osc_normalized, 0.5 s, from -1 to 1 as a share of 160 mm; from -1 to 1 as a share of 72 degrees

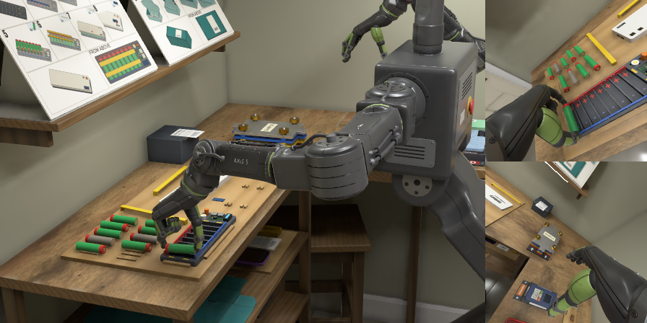R 266 -380 267, 0 0 -100, 100 0 0, 96, tips 15 -12 123, 21 106 124, 4 106 125, -13 107 122, -28 104 102. L 407 437 47, -7 -1 -100, -99 -10 7, 41, tips 15 -8 124, 15 -83 125, 7 -45 62, -10 -43 56, -22 -42 51. Base. Camera -307 1585 721, 41 -84 -35, -90 -43 -3

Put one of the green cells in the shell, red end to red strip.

[-0.002, 0.000, 0.001, 0.000, 0.000, 0.000, -1.00, 0.000, 0.000, 0.000, 0.000, 0.000, 0.000, 0.000, 0.000, 0.000, 0.000, 0.000, 0.000, 0.000, 0.000, 0.000, -0.007, -0.002, -0.036, 0.007, -0.069, 0.000, 0.46, 0.000, 0.000, 0.000, 0.000, 0.000, 0.000, 0.000, 0.000, 0.000, 0.000, 0.000, 0.000, 0.000, 0.000, 0.000, 0.000, 0.000, 0.000]
